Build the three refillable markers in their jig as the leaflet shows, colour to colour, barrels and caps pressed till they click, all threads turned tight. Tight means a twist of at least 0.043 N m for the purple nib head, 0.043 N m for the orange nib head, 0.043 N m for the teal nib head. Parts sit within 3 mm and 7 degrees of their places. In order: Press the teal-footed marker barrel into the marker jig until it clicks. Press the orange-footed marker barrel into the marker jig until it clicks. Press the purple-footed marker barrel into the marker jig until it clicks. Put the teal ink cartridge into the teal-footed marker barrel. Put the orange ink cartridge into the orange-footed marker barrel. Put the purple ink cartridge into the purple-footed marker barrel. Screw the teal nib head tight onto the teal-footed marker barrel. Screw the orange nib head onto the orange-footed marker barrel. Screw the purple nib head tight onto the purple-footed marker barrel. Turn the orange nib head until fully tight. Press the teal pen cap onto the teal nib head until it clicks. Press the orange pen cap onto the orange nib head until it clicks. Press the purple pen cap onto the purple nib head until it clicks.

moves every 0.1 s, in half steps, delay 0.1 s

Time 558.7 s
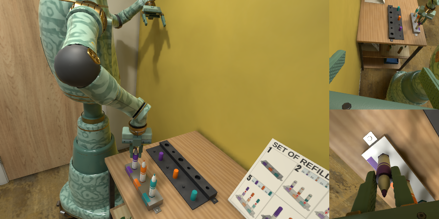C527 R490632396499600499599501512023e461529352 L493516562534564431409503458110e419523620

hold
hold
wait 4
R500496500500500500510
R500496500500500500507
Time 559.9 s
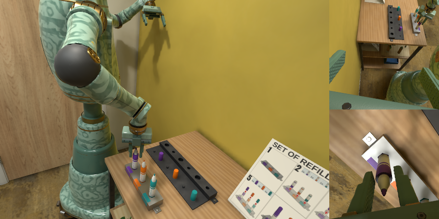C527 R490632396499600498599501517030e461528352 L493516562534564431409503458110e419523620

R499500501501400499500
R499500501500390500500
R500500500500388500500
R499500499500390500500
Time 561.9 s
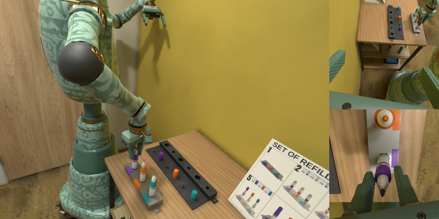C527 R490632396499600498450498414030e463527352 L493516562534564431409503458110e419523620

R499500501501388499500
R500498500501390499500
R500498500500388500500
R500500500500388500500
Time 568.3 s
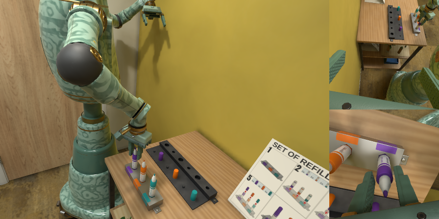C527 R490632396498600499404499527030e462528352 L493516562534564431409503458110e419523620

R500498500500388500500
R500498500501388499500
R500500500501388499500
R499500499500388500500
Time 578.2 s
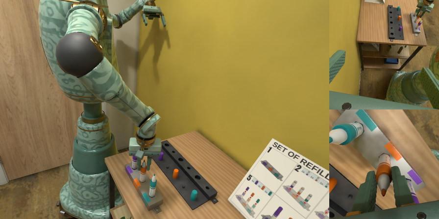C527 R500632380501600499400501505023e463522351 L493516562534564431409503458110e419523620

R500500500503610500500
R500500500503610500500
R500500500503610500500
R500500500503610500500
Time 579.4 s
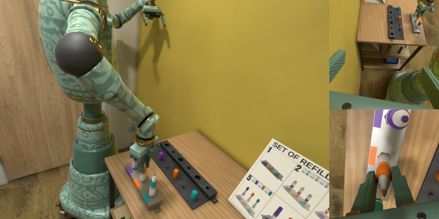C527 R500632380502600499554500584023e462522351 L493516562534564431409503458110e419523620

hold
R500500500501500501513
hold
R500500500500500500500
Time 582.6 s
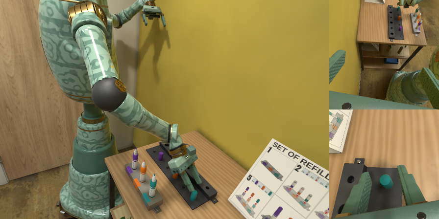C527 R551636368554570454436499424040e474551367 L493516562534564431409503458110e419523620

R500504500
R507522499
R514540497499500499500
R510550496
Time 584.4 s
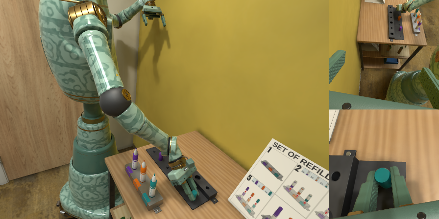C527 R553650368554570453436499423020e476560376 L493516562534564431409503458110e419523620

R480414497500506500500e489442446
R463406494499508501500
R445408493499508501500
R429416492500510500500
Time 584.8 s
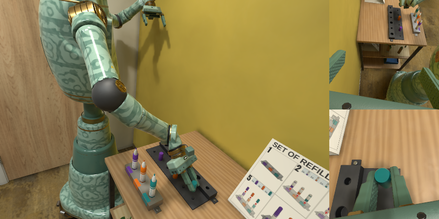C527 R548632367552570451432499427020e471545362 L493516562534564431409503458110e419523620

R417428490500510500500
R408438490499510501500
R402454490499510501500
R400468487499510501500
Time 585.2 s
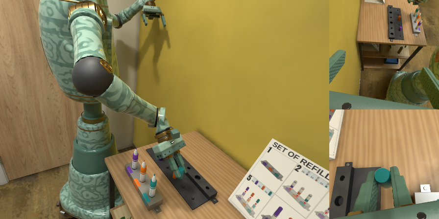C527 R530617366549570447427499431020e465530354 L493516562534564431409503458110e419523620

R409484489499508501500
R429494492499508501500
R459500496
R484500499500502500500
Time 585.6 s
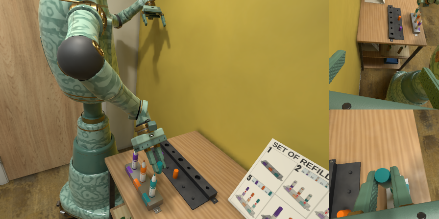C527 R513614364545570444424498436020e463523352 L493516562534564431409503458110e419523620

hold
hold
R500510497
R500520497
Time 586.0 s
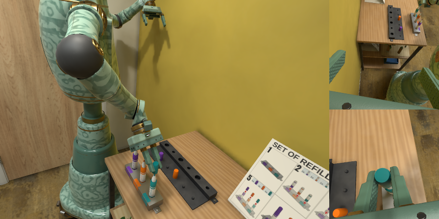C527 R512614364545570444423498436020e463524352 L493516562534564431409503458110e419523620

R500528500
R500530500
R500530500
R499528501
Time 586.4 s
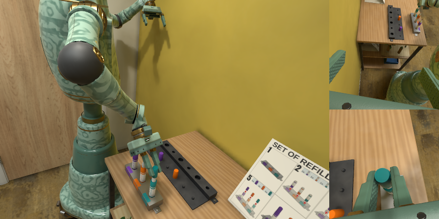C527 R512620363545570444423498436020e463528352 L493516562534564431409503458110e419523620

R499524501501500501500
R500520500
R501516499501500501500
R499520499503500503500
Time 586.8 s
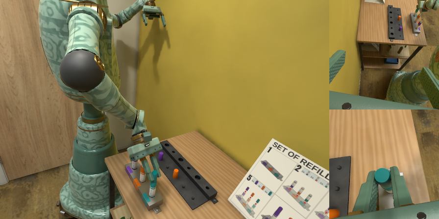C527 R512624363545570444423498436020e463532353 L493516562534564431409503458110e419523620

R499522499
R499524499504500504500
R499524499
hold
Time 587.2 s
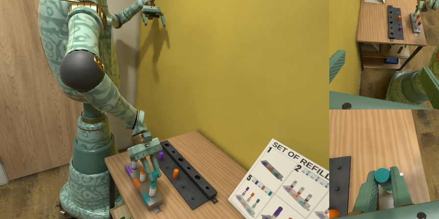C527 R513625363545570444424498436020e463532354 L492516563534564431409503458110e419523620

hold
R496514499504502501500
R496506499503502500500
R499500499500500500500
R499498499
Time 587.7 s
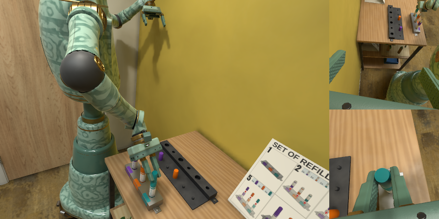C527 R512625363545570444423498436020e463532354 L493516562534564431409503458110e419523620

R499496499
hold
hold
R499496501500500500520
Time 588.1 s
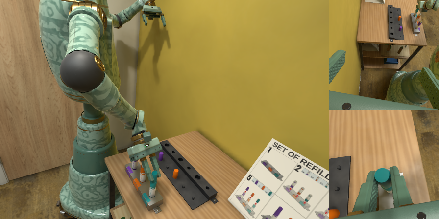C527 R512625363545570444423498436020e463532353 L493516562534564431409503458110e419523620

hold
hold
hold
R500486500
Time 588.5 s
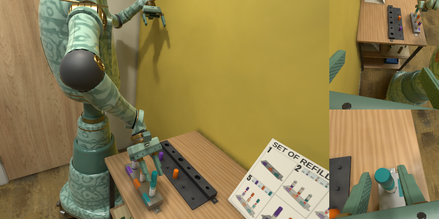C527 R512624364545570444423498436040e463532353 L493516562534564431409503458110e419523620

R500460500
R506436508500494500500
R518422524500486500500
R533450541500482500500
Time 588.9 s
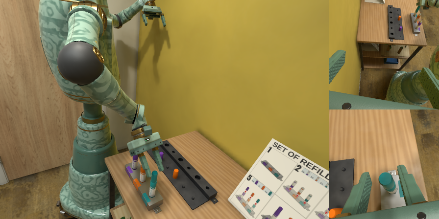C527 R513615365547570446425498434040e463522351 L493516562534564431409503458110e419523620

R545510557500480500500
R551560565500480500500
R551580565500480500500
R548582565500480500500e520594542
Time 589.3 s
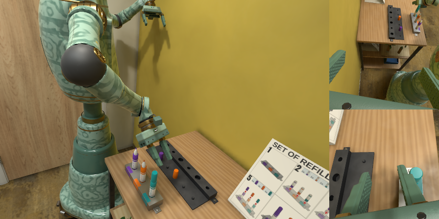C527 R523618377553570453435498424040e465537356 L493516562534564431409503458110e419523620

R548580568501480499500
R547566566501482499500
R541548558500484500500
R528526542500488500500
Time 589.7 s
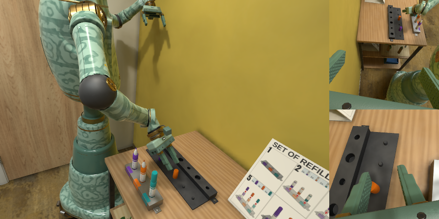C527 R532632388559570459445498417040e468549363 L493516562534564431409503458110e419523620

R513510521
hold
hold
R499500499
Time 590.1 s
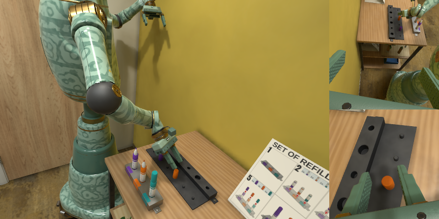C527 R536636394561570462449498414040e470554367 L493516562534564431409503458110e419523620

R501514499
R507534496
R508550497
R504552499
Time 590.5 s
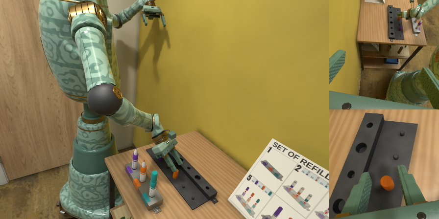C527 R537640393561570462449498414040e470555368 L493516562534564431409503458110e419523620

R500546500
R497536500
R497522500
hold
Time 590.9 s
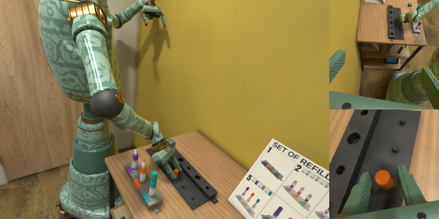C527 R537650393561570463450498414040e470561373 L493516562534564431409503458110e419523620

hold
R500498500500500500460
hold
hold
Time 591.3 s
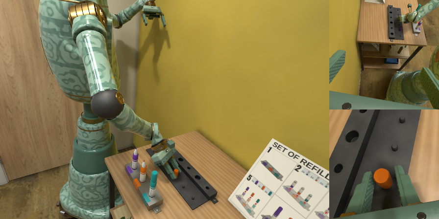C527 R537650393561570463450498414020e470561374 L493516562534564431409503458110e419523620

hold
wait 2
R497472497500502500500
R493442496500506500500
R479422490500510500500
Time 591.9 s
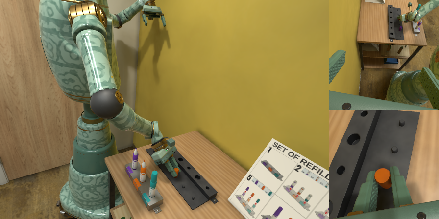C527 R537646393561570462449498414020e470560372 L493516562534564431409503458110e419523620

R465414484500512500500
R449412477500514500500
R441416475500514500500
R432422472497514500500
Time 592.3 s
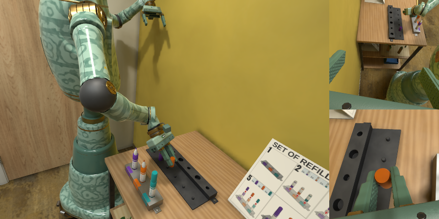C527 R528628390557570457441499419020e467550363 L493516562534564431409503458110e419523620

R425430470499516501500
R417446468499516501500
R414460465499516501500
R422482468499514501500
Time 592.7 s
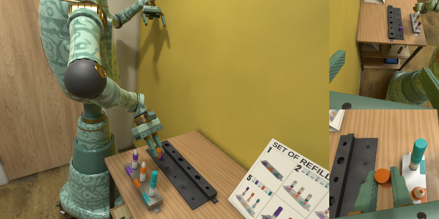C527 R510614383551570451432498426020e462534354 L493516562534564431409503458110e419523620

R439500473499510501500
R465506484
R487504496500502500500
hold
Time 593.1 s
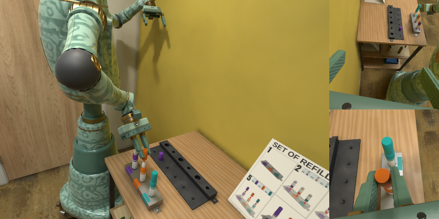C527 R502614379549570448429498430020e461531353 L493516562534564431409503458110e419523620

R500500500
hold
R501508499
R501518499
R500526500
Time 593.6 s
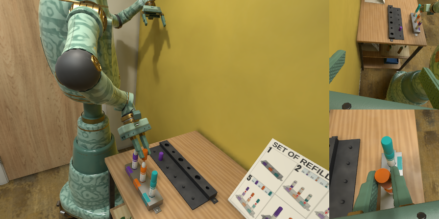C527 R502616379549570448429498430020e461533353 L493516562534564431409503458110e419523620

R499530501501500499500
R500530500
R501528501e503520508
R501524501e504516507
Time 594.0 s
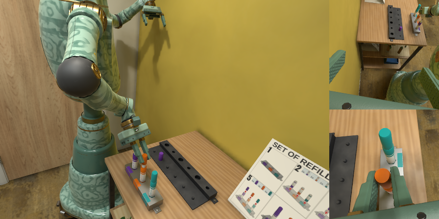C527 R502621379549570449429499430020e460536354 L493516562534564431409503458110e419523620

R501520501
R500518500501500501500
R499520499
R499520499504502504500
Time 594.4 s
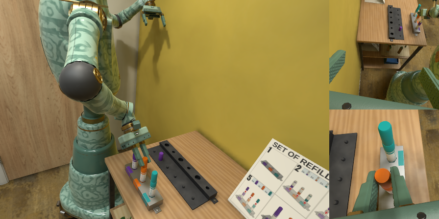C527 R502625380550570448429498429020e460539355 L492516562534564431409503458110e419523620

R499524499
R500524497
hold
hold
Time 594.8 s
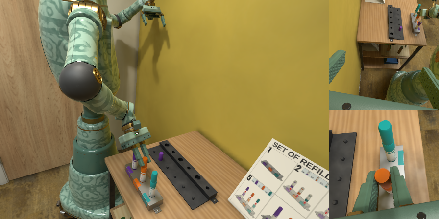C527 R503625380549570448429498430020e460540355 L492516563534564431409503458110e419523620

R497514497504500501500
R497504497503500500500
R499500499
R499496499
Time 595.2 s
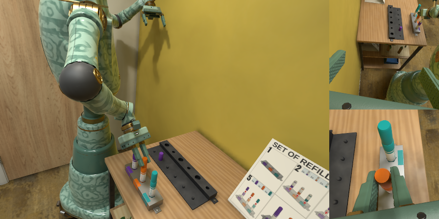C527 R502625379550570448429498430020e460539355 L493516562534564431409503458110e419523620

R500494500500500500500
hold
hold
hold
R499496501499500499520
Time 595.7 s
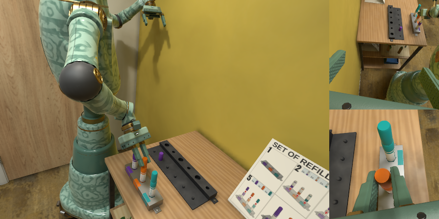C527 R502625379549570449429498430020e460539355 L493516562534564431409503458110e419523620

hold
hold
hold
R500484500500498500500
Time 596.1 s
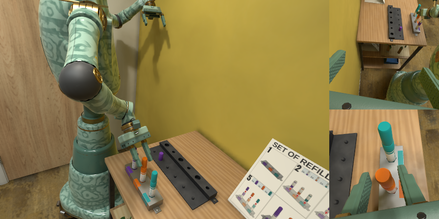C527 R502624380550570448429498430040e460539355 L493516562534564431409503458110e419523620

R501454501500494500500
R507440518499486499500
R520446545497478497500
R530478566497474497500
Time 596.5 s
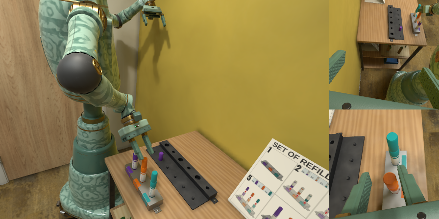C527 R504614384555569453436498423040e461533353 L493516562534564431409503458110e419523620

R534524576497472497500
R534558579497472497500
R533570581499472496500
R534572582499470496500
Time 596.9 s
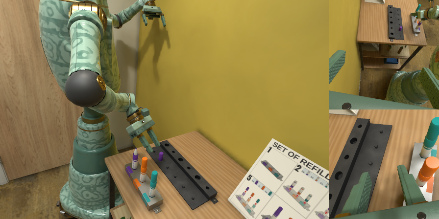C527 R512623400565567463452498412040e462549360 L493516562534564431409503458110e419523620

R533570583500470497500
R530556581500474497500
R526538571500478497500
R518520549501484499500
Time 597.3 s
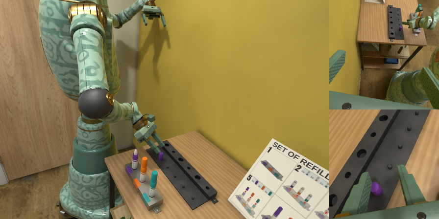C527 R518634415572565474468498405040e464559368 L493516562534564431409503458110e419523620

R509508523
hold
hold
hold
R503522497e508504508
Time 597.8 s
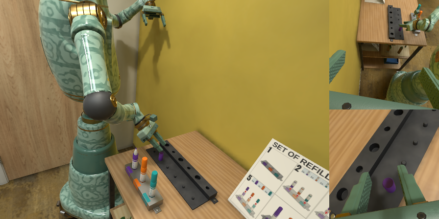C527 R519635420573565478473498404040e466562372 L493516562534564431409503458110e419523620

R507546496500498500500
R508554497
R501552499
R497540500
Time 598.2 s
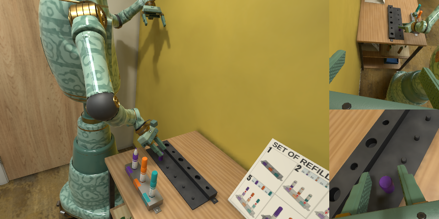C527 R521643419573565479474498404040e467564375 L493516562534564431409503458110e419523620

R497528500
R500514500
hold
R500500500
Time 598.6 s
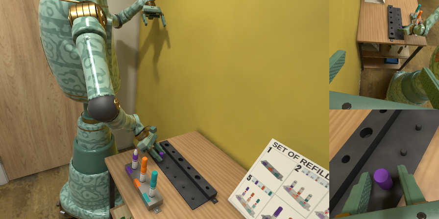C527 R521650419573565479474498404040e466567377 L493516562534564431409503458110e419523620

R499500499500500500460
hold
hold
R500498500
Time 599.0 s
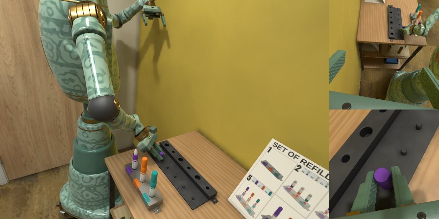C527 R521650419573565479474498403020e466567377 L493516562534564431409503458110e419523620

hold
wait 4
R501500501
hold
hold
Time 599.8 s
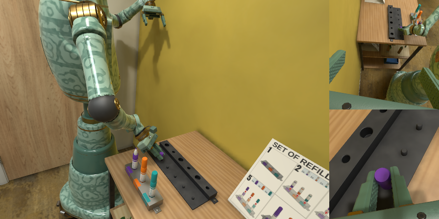C527 R521650419573565479474498404020e467567378 L493516562534564431409503458110e419523620

hold
R497472497
R493442496500502500500
R483422486500504500500
R472412477
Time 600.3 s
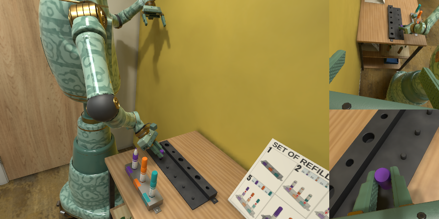C527 R520642419573565478473498404020e466563372 L493516562534564431409503458110e419523620

R460410466499504499500
R455416460499506499500
R446424455499506499500
R442430451499506499500
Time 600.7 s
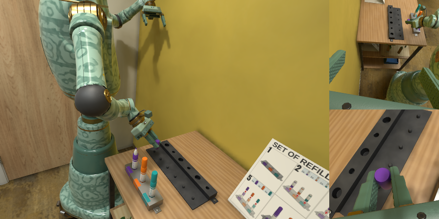C527 R511624411572565476470498405020e461551361 L493516562534564431409503458110e419523620

R435444446
R432458443500504500500
R438482449499506501500
R450500459
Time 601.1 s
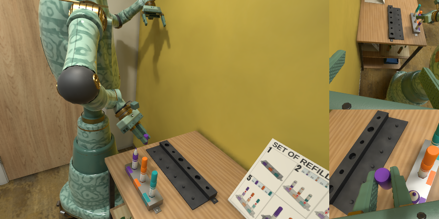C527 R498613400571565474467498406020e458538354 L493516562534564431409503458110e419523620

R473506476
R490502490
hold
hold
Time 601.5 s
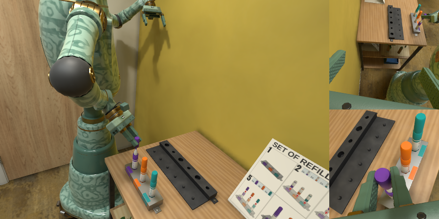C527 R493614396571565472466497406020e457536353 L493516562534564431409503458110e419523620

R500510500
R499520499501500499500
R499528499e506518508
R500530500e503520508
